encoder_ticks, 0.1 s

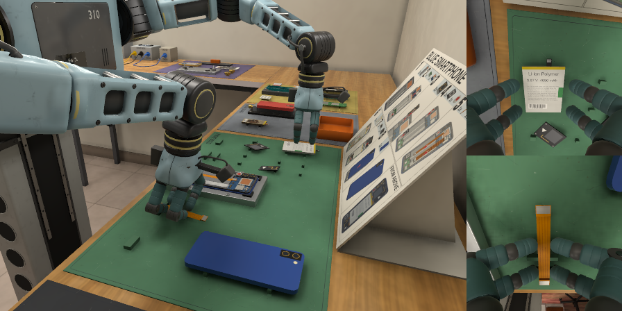R joints 88 40 -104 115 -90 79 -17, 368 -113 -2, -14 0 -99, 2 -100 0, 12, tips 19 -14 109, 19 14 109, -19 14 109, -19 -14 109. L joints 107 39 -123 82 -73 71 -49, 545 245 38, 0 0 -100, 10 -100 0, 53, tips 19 35 117, 19 -35 118, -19 -35 118, -19 35 118. Torso joints 656. Base. Camera 619 -554 349, -28 86 -42, 95 32 2
3051,2507,870,3359,1025,2951,1854,12,19,-14,109,19,14,109,-19,14,109,-19,-14,109,3265,2494,646,2978,1216,2850,1496,53,19,35,117,19,-35,118,-19,-35,118,-19,35,118,656,0,0,2048

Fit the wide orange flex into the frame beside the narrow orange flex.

3050,2507,870,3358,1025,2951,1854,10,19,-12,109,19,12,109,-19,12,109,-19,-12,109,3265,2494,646,2978,1216,2850,1496,54,19,35,118,19,-35,118,-19,-35,118,-19,35,118,656,0,0,2048
